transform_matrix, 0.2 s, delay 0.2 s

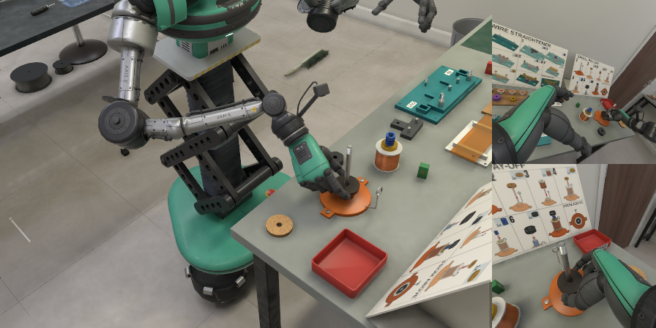R 590 -163 44, 45 46 -77, 70 -71 0, 34, tips 16 12 124, 14 77 125, 7 45 63, -10 42 56, -22 42 51. L 465 203 245, 6 -87 -49, -100 -5 -4, 96, tips 15 12 123, 21 -106 124, 4 -106 125, -13 -107 122, -28 -104 102. Camera 995 -793 779, -55 49 -67, 71 70 -7
right matrix: 0.546 0.704 0.455 0.590 0.537 -0.710 0.455 -0.163 0.643 -0.005 -0.766 0.044; gripper: 0.034; thumb: 0.016 0.012 0.124; index: 0.014 0.077 0.125; middle: 0.007 0.045 0.063; ring: -0.010 0.042 0.056; little: -0.022 0.042 0.051
left matrix: -0.012 -0.998 0.063 0.465 -0.489 -0.049 -0.871 0.203 0.872 -0.041 -0.487 0.245; gripper: 0.096; thumb: 0.015 0.012 0.123; index: 0.021 -0.106 0.124; middle: 0.004 -0.106 0.125; ring: -0.013 -0.107 0.122; little: -0.028 -0.104 0.102

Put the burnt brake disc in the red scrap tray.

right matrix: 0.546 0.704 0.455 0.591 0.537 -0.710 0.455 -0.163 0.643 -0.004 -0.766 0.081; gripper: 0.019; thumb: 0.015 0.029 0.122; index: 0.016 0.061 0.122; middle: 0.006 0.045 0.063; ring: -0.011 0.044 0.056; little: -0.021 0.041 0.051
left matrix: -0.012 -0.998 0.063 0.465 -0.489 -0.049 -0.871 0.203 0.872 -0.042 -0.487 0.245
